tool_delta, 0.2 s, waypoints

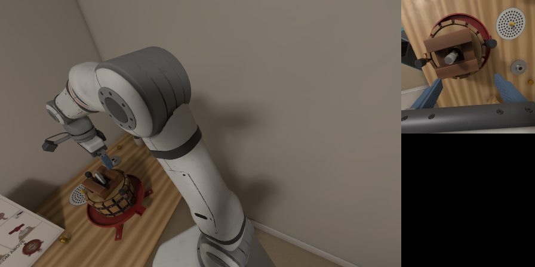R -375 465 353, -1 100 -2, -83 0 56, 94. Base. Camera 765, 0 68 73, 100 0 0

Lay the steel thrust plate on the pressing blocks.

R459582508495511567484 B501500500
